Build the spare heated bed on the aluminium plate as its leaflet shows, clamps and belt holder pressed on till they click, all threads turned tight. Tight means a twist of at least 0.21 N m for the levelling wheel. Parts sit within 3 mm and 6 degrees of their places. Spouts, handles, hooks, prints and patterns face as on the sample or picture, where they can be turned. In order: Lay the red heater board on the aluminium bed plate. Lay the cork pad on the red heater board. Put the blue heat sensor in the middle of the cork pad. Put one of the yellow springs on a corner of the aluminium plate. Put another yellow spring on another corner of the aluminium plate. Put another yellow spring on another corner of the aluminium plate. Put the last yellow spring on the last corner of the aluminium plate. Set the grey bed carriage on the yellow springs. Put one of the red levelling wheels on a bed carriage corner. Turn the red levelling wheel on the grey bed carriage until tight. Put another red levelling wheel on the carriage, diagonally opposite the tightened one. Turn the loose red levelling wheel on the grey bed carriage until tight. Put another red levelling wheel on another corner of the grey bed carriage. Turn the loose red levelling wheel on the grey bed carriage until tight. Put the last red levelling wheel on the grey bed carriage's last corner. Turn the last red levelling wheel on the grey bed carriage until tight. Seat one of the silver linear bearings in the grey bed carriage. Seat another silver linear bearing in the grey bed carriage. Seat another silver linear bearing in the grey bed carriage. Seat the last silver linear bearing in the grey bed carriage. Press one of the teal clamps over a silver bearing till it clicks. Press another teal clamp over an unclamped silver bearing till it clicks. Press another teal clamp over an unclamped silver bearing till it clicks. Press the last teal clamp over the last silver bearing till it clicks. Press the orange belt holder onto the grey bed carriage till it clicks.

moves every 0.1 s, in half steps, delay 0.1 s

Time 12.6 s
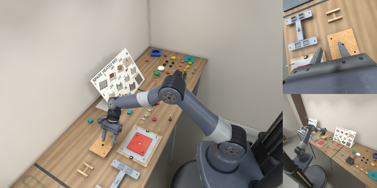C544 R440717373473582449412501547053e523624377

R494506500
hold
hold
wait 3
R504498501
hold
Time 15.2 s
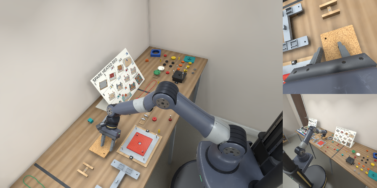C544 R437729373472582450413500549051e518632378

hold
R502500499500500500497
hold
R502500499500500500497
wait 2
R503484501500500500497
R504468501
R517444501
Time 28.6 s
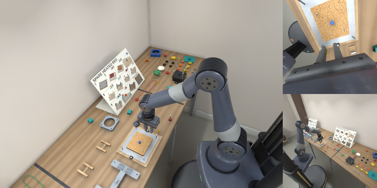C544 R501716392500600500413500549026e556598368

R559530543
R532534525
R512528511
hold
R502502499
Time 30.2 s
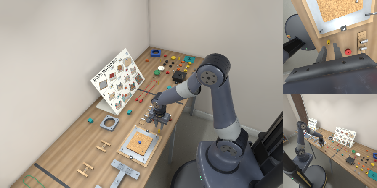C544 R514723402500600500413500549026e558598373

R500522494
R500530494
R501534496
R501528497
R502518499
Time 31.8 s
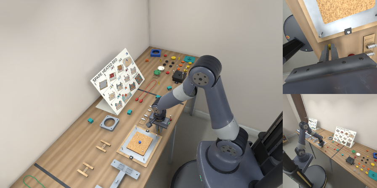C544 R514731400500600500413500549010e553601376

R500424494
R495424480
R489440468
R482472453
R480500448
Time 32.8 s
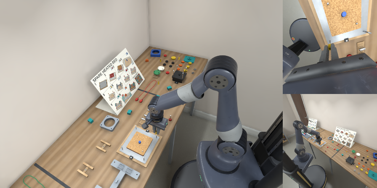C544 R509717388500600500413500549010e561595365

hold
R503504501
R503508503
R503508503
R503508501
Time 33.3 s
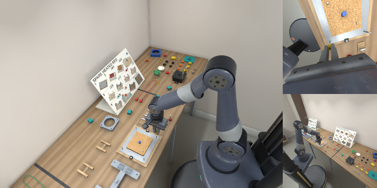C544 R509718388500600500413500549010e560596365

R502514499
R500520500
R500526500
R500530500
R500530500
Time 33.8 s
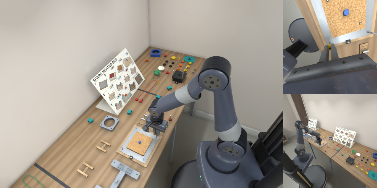C544 R510723388500600500413500549010e557597367

R502526499
R502518499
R501512502
hold
hold
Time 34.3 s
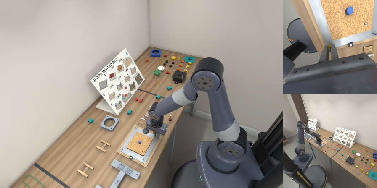C544 R510729388500600500413500549010e552600369

hold
R500500500500500500511
hold
hold
hold
R502490499
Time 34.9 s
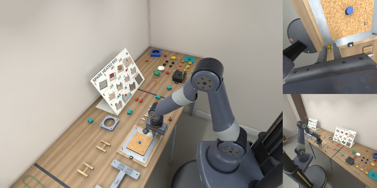C544 R509729389500600500413500549021e552600369

R502474499
R502448499
R501422502
R503418501
R502438499
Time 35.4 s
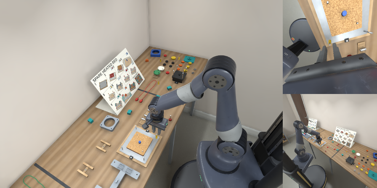C544 R510716389500600500413500549021e560596366

R500464500
R500486500
hold
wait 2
B500497498
B499490491
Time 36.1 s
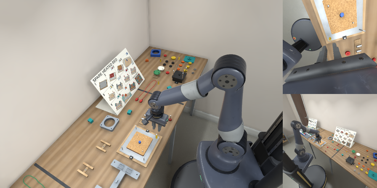C544 R510709388500600500413500549021e566593363

B498479482
B497467472
B496457464
B495448456
B494443451
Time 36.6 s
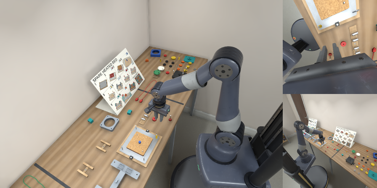C544 R515709409500600500417500556021e569593380

R501498502 B493438447
B492435445
B492436445
B492437445
B493440448
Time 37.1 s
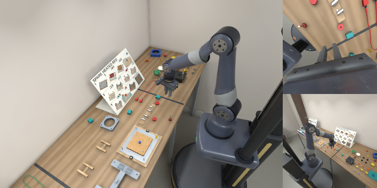C544 R535709460500600500430500571021e582593420

B494446454
B495453460
B496461466
B498472475
B499483485
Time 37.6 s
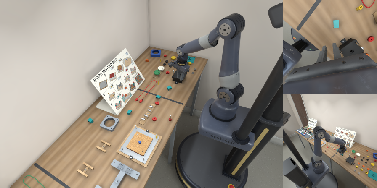C544 R559709498500600499443501582021e599593450

hold
hold
R499496498 B500500500
R500482500
R503464501
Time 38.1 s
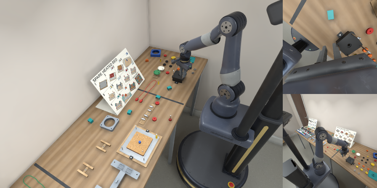C544 R563709504500600500445500583021e602593455

R502436499
R502416499
R503420508500504500500
R503440522498510501505
R506460555497520503500
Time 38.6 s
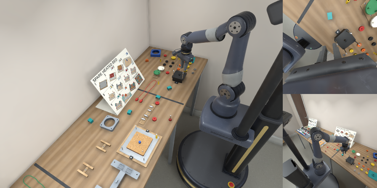C544 R564692505500600500446500584021e609591447

R508474586498532505500
R509488602499538504500
R510496604499540504500
R511500608499540504500
R511500608499540504500
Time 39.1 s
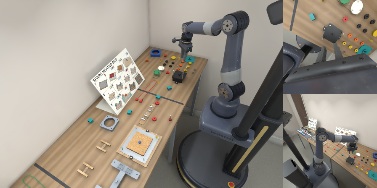C544 R566686527496600498473500596026e605594459

R511500606499540504500
R511498606500540506500
R511498608502540506500
R511498608504540505500
R511500606504540505500
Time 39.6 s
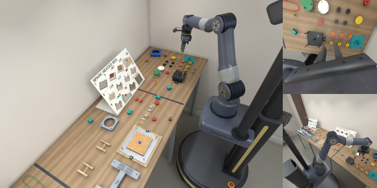C544 R569685556491600500510501599026e602604480

R511500606502540506500
R511500606502540506500
R511500608504540505500
R509504602506538504500
R509512596506536504500
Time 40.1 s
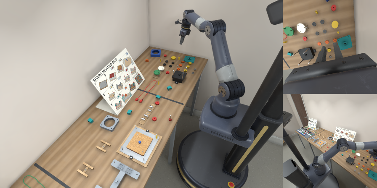C544 R572686586487599506547501588026e601621501

R509526577503528503500
R506538555503520503500
R502554531503512501500
R501568510
R500574500
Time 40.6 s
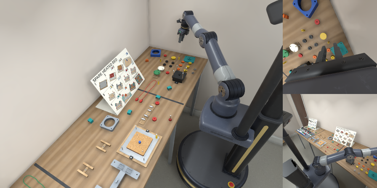C544 R574695605487599511566501575026e600645516

R499574498
R499578498
R499574498
R502560499
R502542499
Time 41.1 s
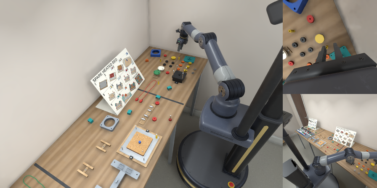C544 R574717605487599511566500575026e600647517

R501522497
hold
hold
hold
hold
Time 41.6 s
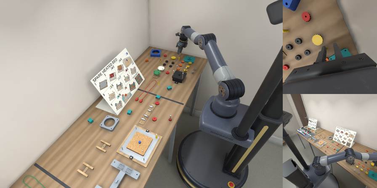C544 R574723605487599511566500575026e600648517

hold
hold
R501496497
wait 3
R499500492499500496500
R499504484496500493500
R497508472490500489500
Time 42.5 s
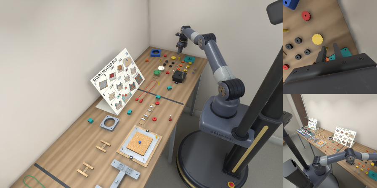C544 R574723604489599510566500575026e599648517

R499510465486500484500
R498508469487500486500
R499506479490500491500
R501502489496500495500
hold
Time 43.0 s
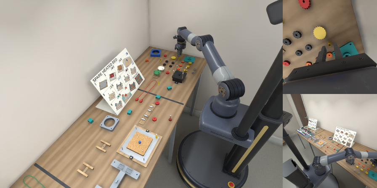C544 R573726597500600500566500575026e596650517

hold
hold
R501506497
R501514497
R500522500
R500524500
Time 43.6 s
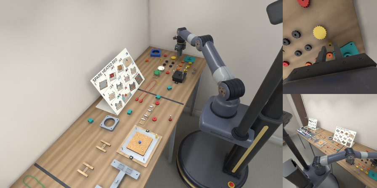C544 R573727597500600500566500575026e595651517

R499522498
R501514497
hold
hold
R499498498500500500474
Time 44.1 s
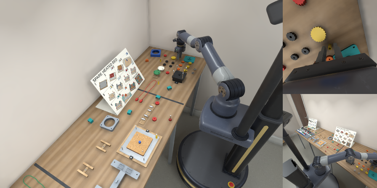C544 R573732597500600500566500575026e595653518

hold
hold
hold
hold
hold
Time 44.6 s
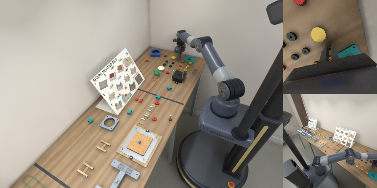C544 R573732597500600500566500575010e595653518

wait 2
R501482497
R501460497
R501430497
R501408497
R500396494
R497398486500498500500
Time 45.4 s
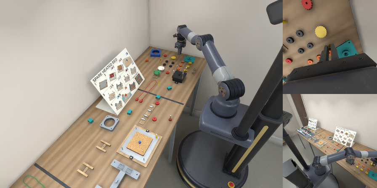C544 R573719597500600500566500575010e595648516

R483412463500494500500
R470434436500488500500
R461460416500484500500
R458480407500482500500
R454492402498482501500
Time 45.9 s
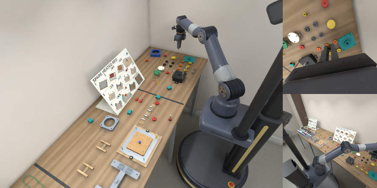C544 R567699585500600501560499580010e594629505

R453496400498480501500
R454498404500480500500
R454498402500482500500
R454498402498482501500
R454498402498480501500
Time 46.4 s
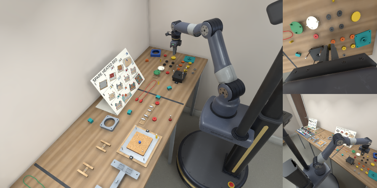C544 R554698559500600501545499589010e591612487

R453498400500480500500
R454500404500482500500
R454500404498482501500
R454498404498482501500
R454498404500482500500
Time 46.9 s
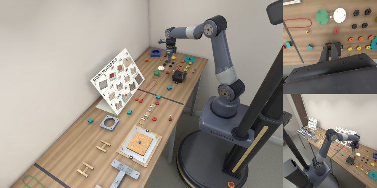C544 R541698532500600500528500596010e589603472

R454498402500480500500
R454498402498480501500
R454500402498482501500
R454500404498482501500
R454500404498482501500
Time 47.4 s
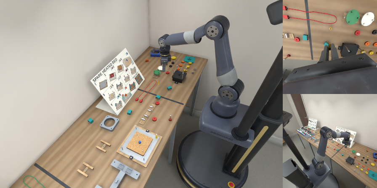C544 R528698505500600500510500599010e587599459

R452498402500482500500
R454498402500480500500
R454498404498480501500
R454500404498482501500
R454500404498482501500
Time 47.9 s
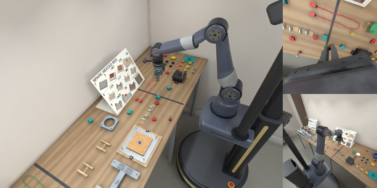C544 R515697479501600501492499600010e583598449

R454498404499480503500
R454498404499480503500
R454500402500482500500
R454500404500482500500
R455498405498482501500
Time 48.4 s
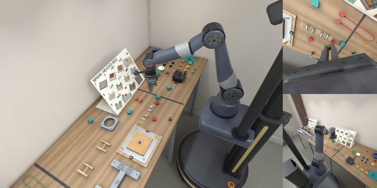C544 R502698452500600501474499597010e576600440

R457498405498482501500
R456498403498480501500
R454500404498480501500
R454502404498482501500
R458508409500482500500
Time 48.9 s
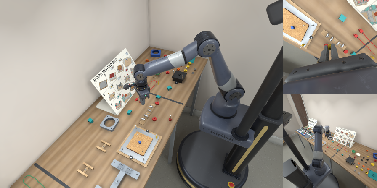C544 R489698426500600500457500590010e567606431

R461514416501482502500
R469526434499486503500
R480538454498492501500
R490556478
R498568494
